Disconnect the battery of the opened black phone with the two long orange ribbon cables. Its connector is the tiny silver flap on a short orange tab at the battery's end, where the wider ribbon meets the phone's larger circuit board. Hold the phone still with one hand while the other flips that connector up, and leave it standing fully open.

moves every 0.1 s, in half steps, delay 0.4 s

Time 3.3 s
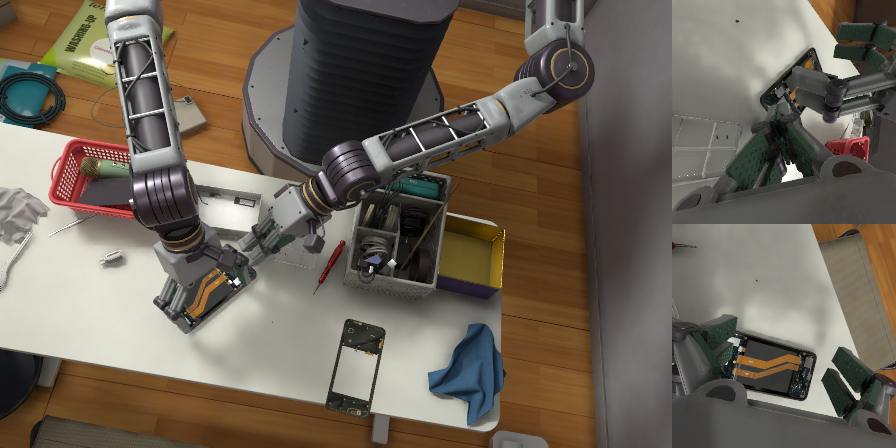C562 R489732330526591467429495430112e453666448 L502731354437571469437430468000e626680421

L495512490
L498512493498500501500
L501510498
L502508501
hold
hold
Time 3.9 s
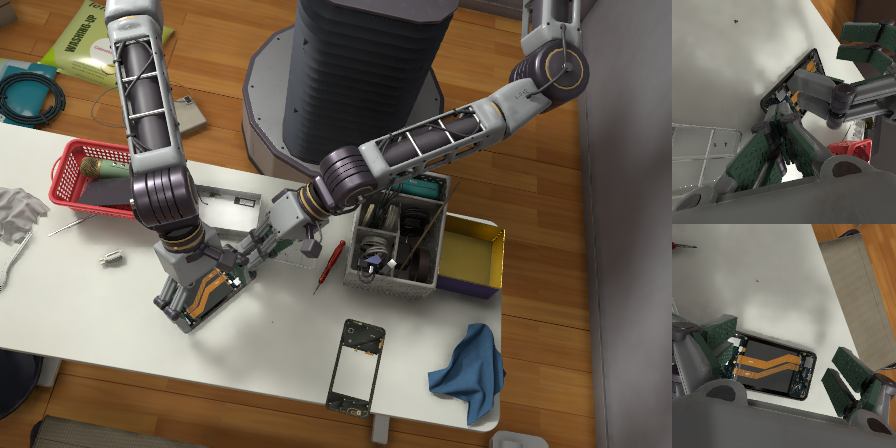C562 R489732330526591467429495430112e453666448 L501734352437571469437429468000e624682422

L501500502
R504498501 L501502502
R506502500
R508506500 L501504502
R508506500 L501506502
R506506500
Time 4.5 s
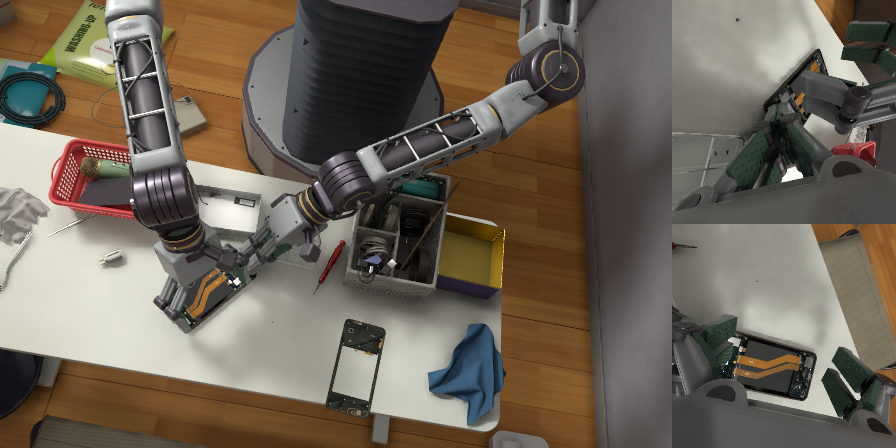C562 R489732330526591467429495430112e453666448 L501735352436570468437429469000e623682422

R504506499500502500500
R504506501
R504506501e511500497 L501506502
R504506501
R502504501
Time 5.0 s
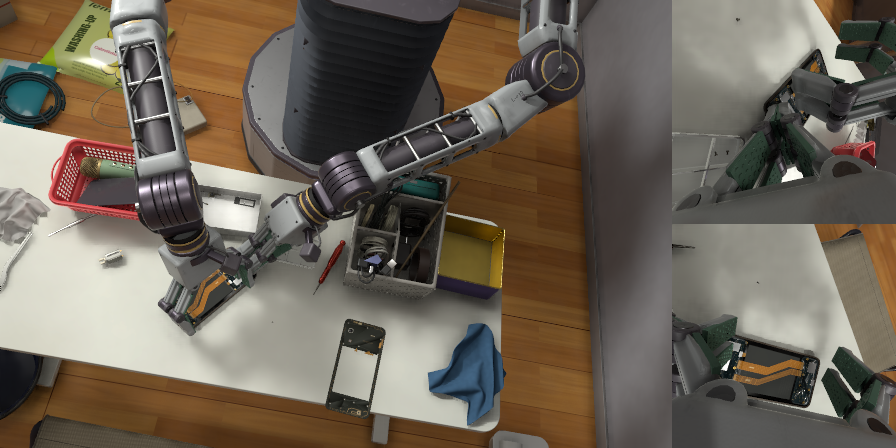C562 R490734330526591467429495430112e455667447 L501736352436570468437428469000e623683422

R501504502
R501502502
R501500502
R501500502
R501500502
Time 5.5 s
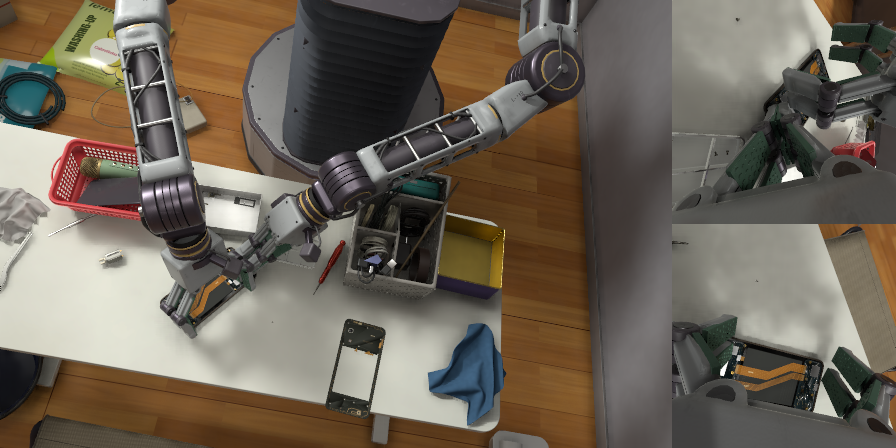C562 R491737330526591467428495430112e456668447 L501736352436570468437428469000e623683422

R501500502
R501500502
R501496502
hold
hold
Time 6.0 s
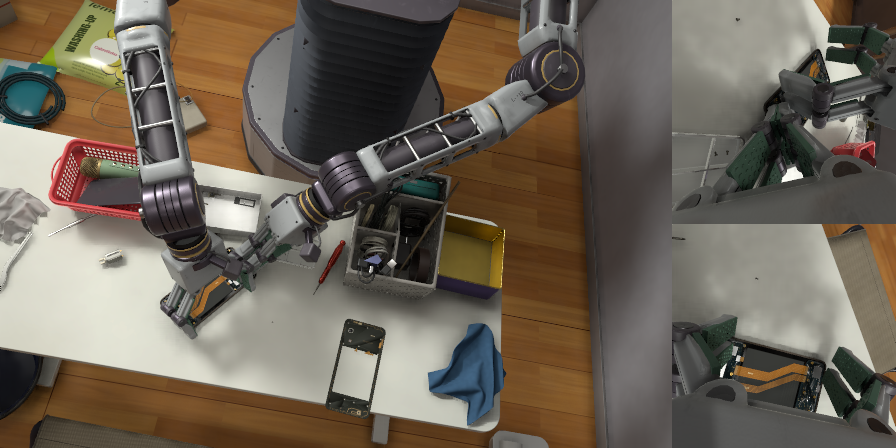C562 R491738330526591467428495430112e456668447 L501736352436570468437428469000e623683422

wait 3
R498498499
R495498496
R495500496
R497500497
R496500499 L501508502
R496498499498502501500
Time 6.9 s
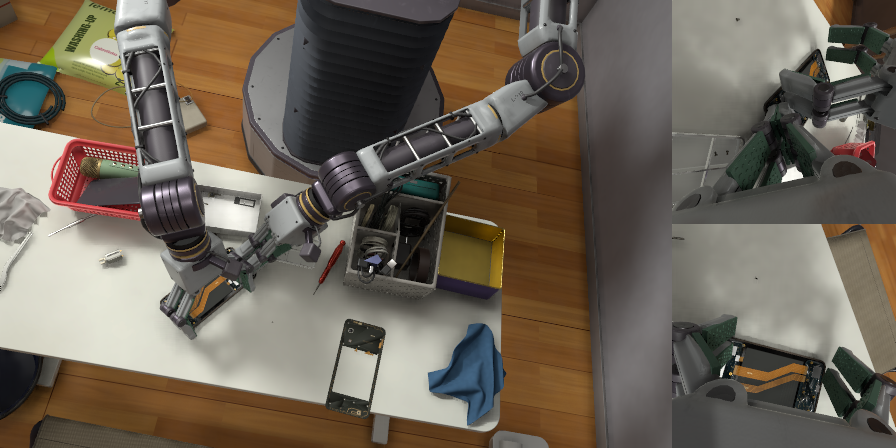C562 R490738329526591467428495430112e457668446 L501736352436570468437428469000e623683422

hold
hold
hold
R498500499
hold
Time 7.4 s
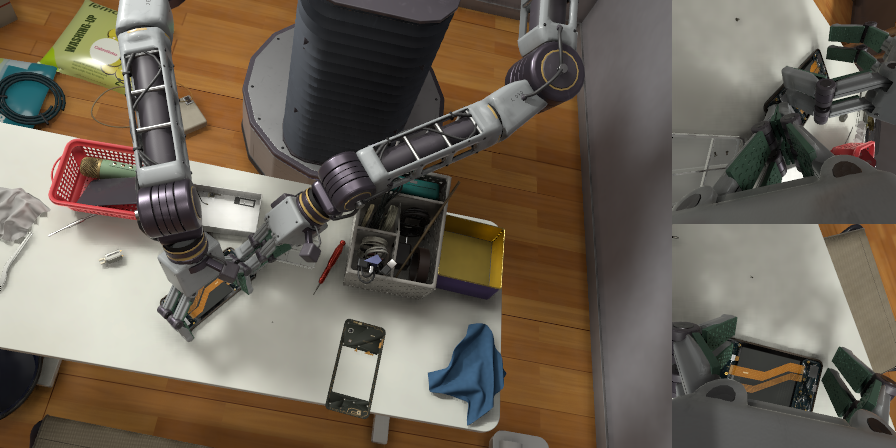C562 R490738328526590466428495431112e457668446 L501736352436570468437428470000e623683422

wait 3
R498498499
R498496499
R498494499
R498492499
R498490499
hold
R499494502
R499494502
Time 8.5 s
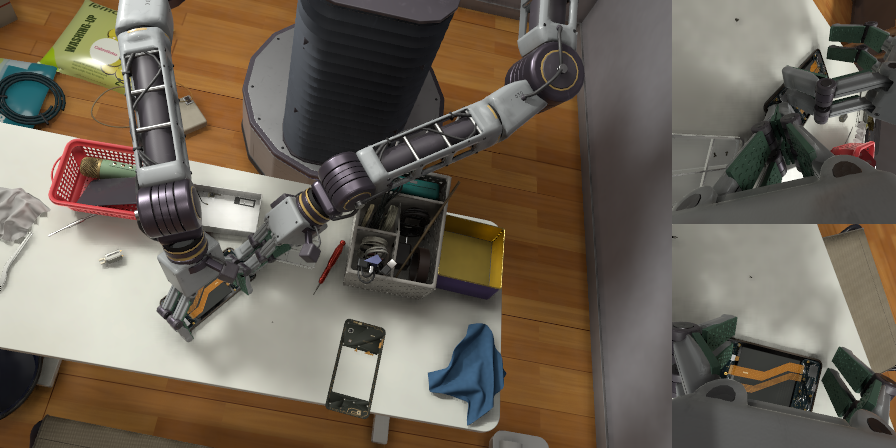C562 R489737328526590466428495431112e457668446 L501736351436570467437428470000e623683422

hold
R500496500
hold
hold
hold
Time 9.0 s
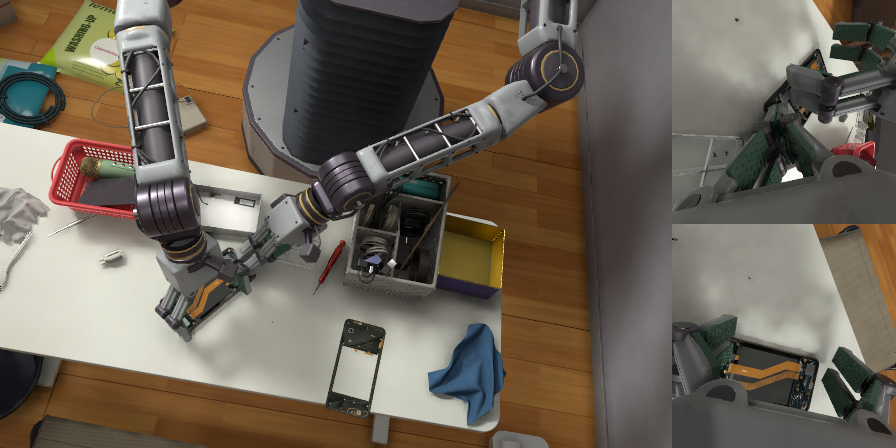C562 R489736328526590466428495431112e457668446 L501736351436570467437428470000e623683422

hold
R500496500
hold
R500496500
hold
R500496500
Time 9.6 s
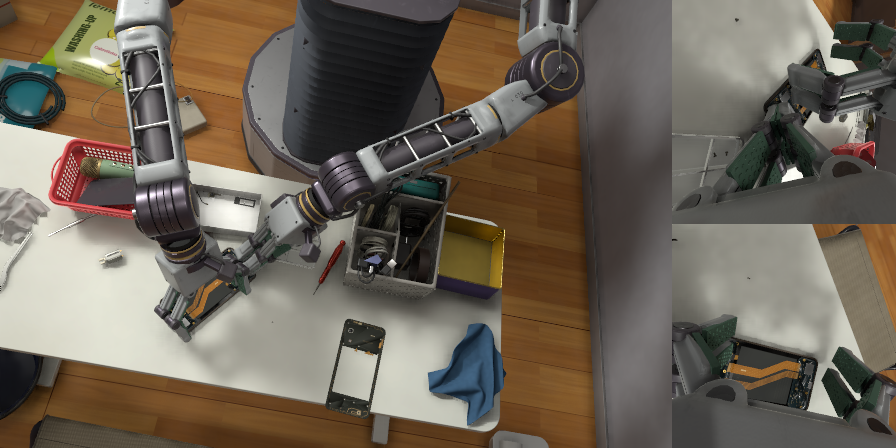C562 R489736328526590466428495431112e457668446 L501736351436570467437428470000e623683422

hold
hold
R501498502
hold
hold
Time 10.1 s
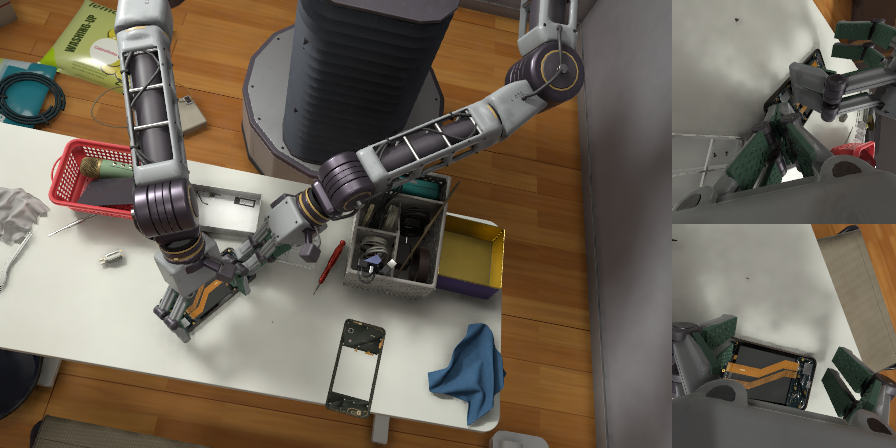C562 R488736327526590466428495431112e458667446 L501736351436570467437428470000e623683422

hold
hold
hold
R500498500
hold
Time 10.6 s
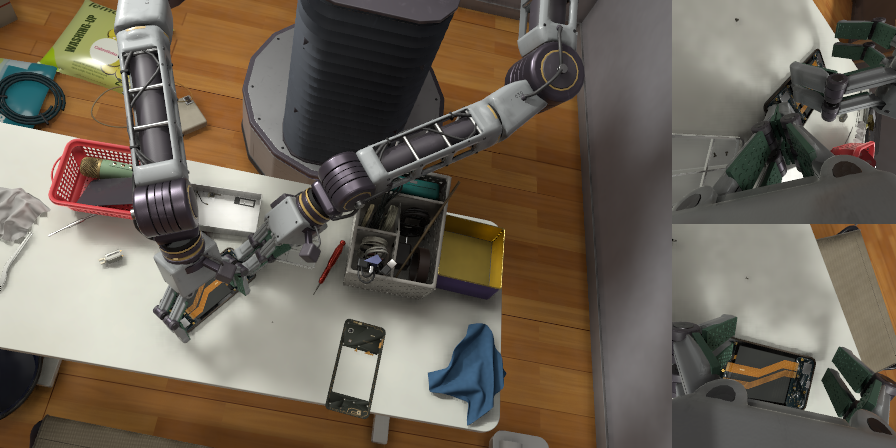C562 R489736327526590466428495431112e457667446 L501736351436570467437428470000e623683422

R501498502
hold
hold
R501498502
hold
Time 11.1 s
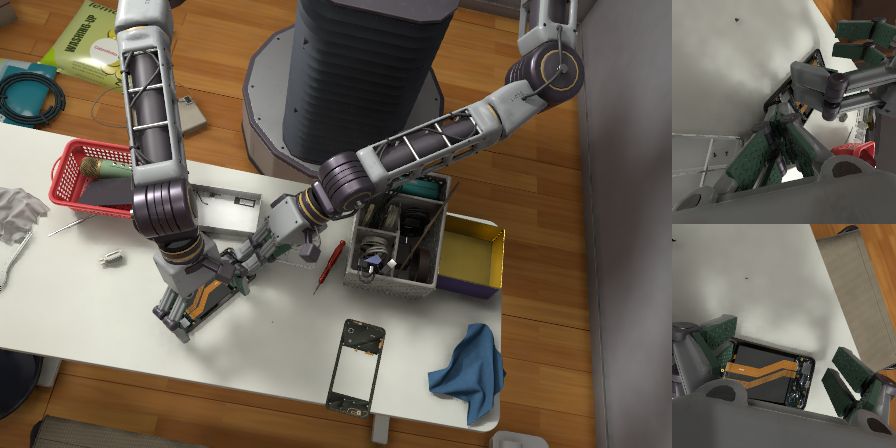C562 R488736327526590466428495431112e458668446 L501736351436570467437428470000e623683422

hold
hold
hold
hold
R500496500
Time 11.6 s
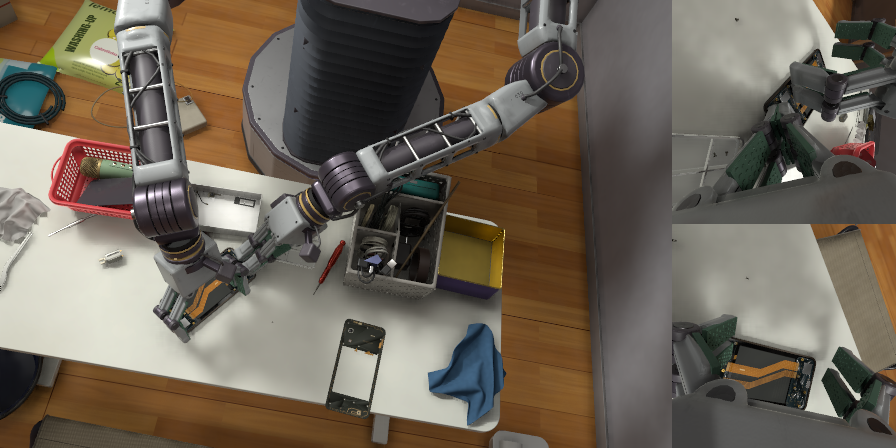C562 R489736327526590466428495431112e457668446 L501736351436570467437428470000e623683422

hold
R500496500
hold
R500498500
hold
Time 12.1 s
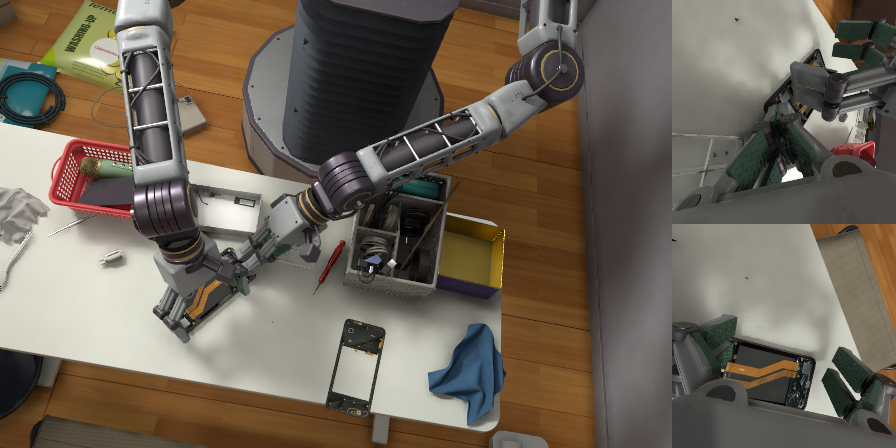C562 R488736327526590466428495431112e458668446 L501736351436570467437428470000e623683422

hold
hold
R499496502
hold
hold
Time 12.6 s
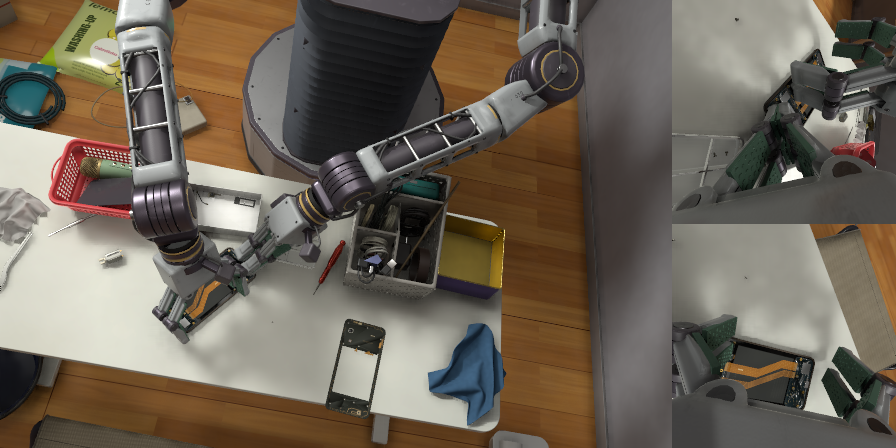C562 R488736327526590466428495431112e458668446 L501736351436570467437428470000e623683422

R501496502 L503504503
R503494505 L503500503
R505490506 L507492506
R505484506 L512484508
R505480506 L518476509
R503478505 L519474512
L512482508
hold
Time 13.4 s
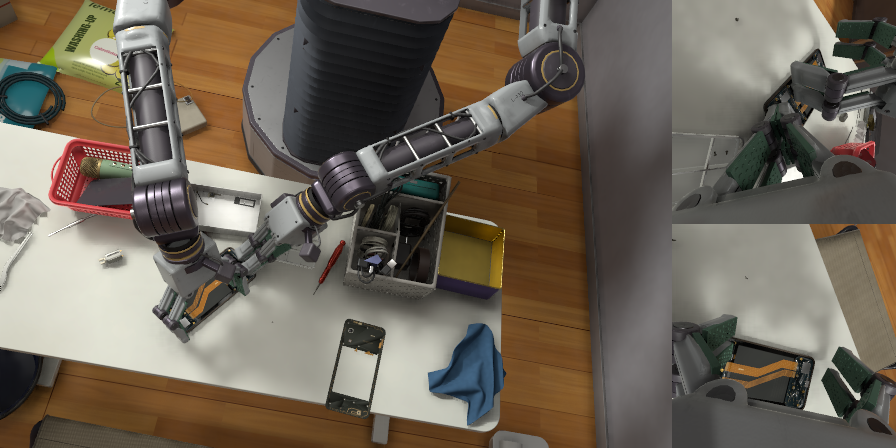C562 R489735327526590466428495431112e457667446 L501735352437570468437429469000e625682422

L502496501
hold
R499492502 L503492503500500500540
R490470505 L510474507500500500540
R477448508 L521454513500500500540
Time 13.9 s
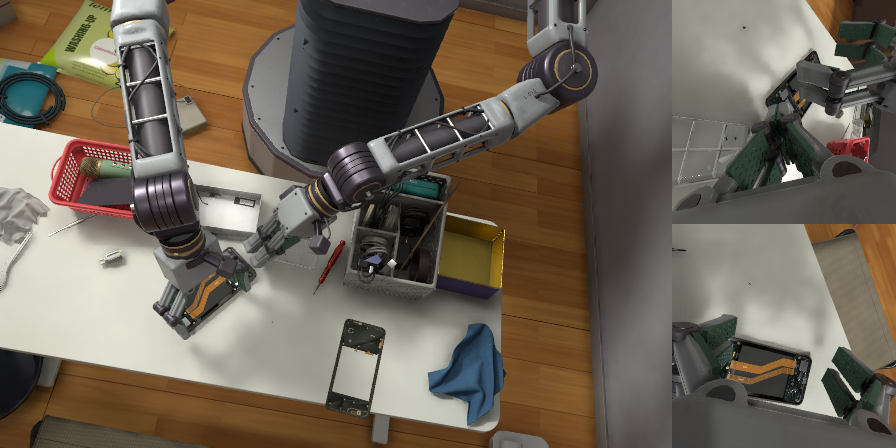C562 R489732328526590466428495431112e456666446 L504731353437570468437429469000e628681422

R465434513 L527438514500500500540e531476494
R461430518 L529432515500502500540e531472494
R457432525 L527430514500502500540e530472496
R457436527 L525432514502500501540
R461444526 L521438513502500501540
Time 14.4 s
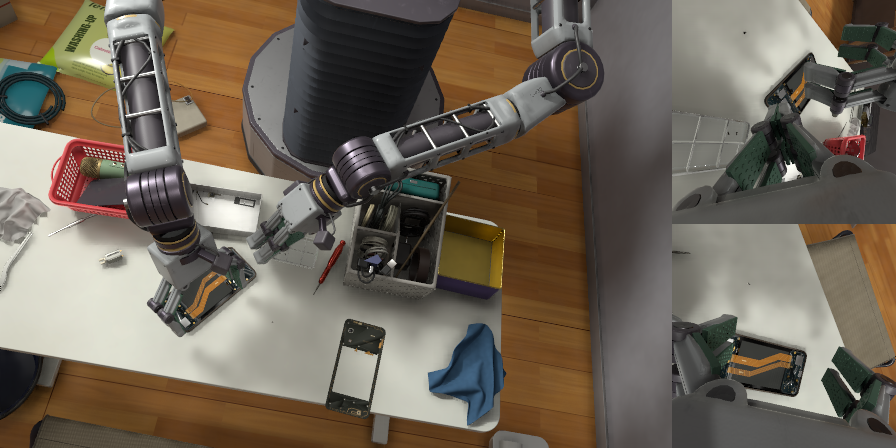C562 R485726328526590466428494431112e451663448 L507725355437570468437429469000e634678421

R466450523 L518444509500500500540
R474462519 L514456508500500500540
R480474517 L511466505500500500540
R491484510 L507480504500500500530
R499492504e506492495
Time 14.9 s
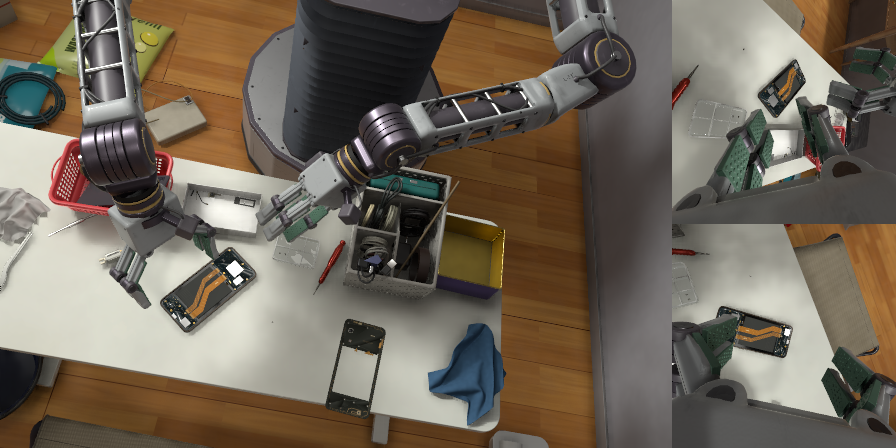C562 R475710334526590465428494431112e443658454 L513709358436570468437429469051e641672421

hold
hold
hold
hold
hold
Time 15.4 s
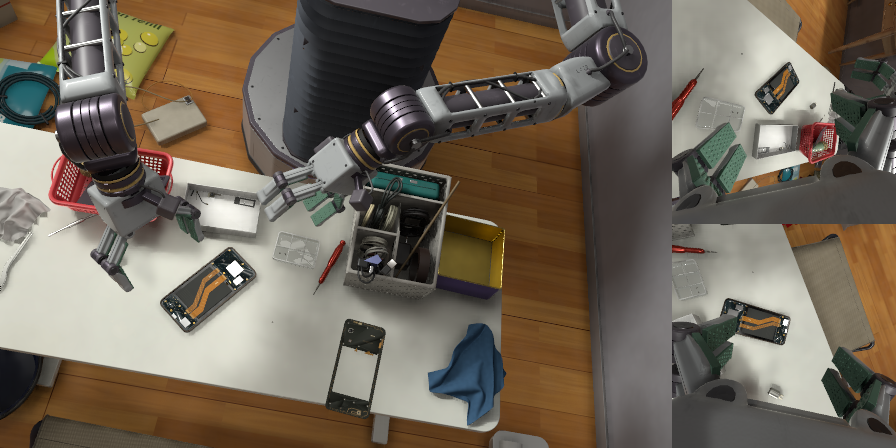C562 R470705337526590466428494431112e439655457 L515702359437570468437429469112e643670421

hold
hold
hold
hold
hold
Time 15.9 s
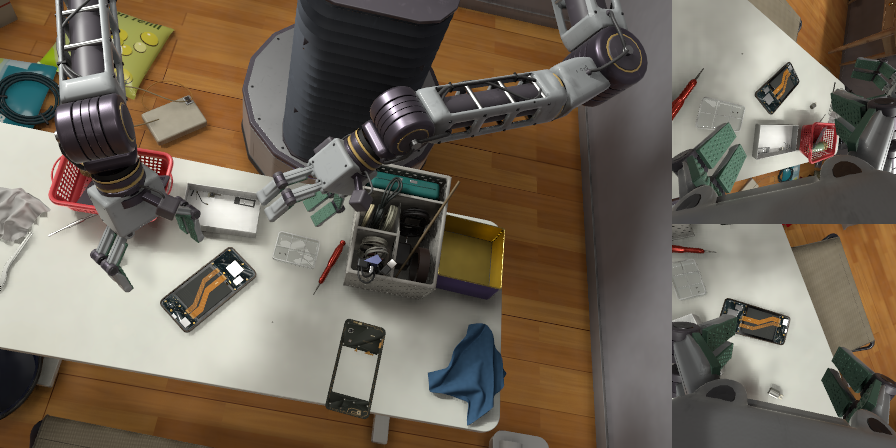C562 R470705337526590466428494431112e439655457 L515703359437570468437429469112e643670421

hold
hold
hold
hold
hold
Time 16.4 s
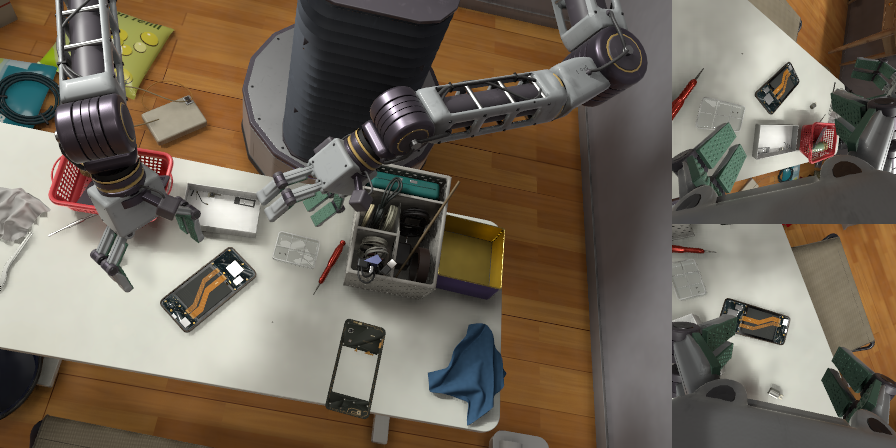C562 R470705337526590466428494431112e439655457 L515703359437570468437429469112e643670421

done
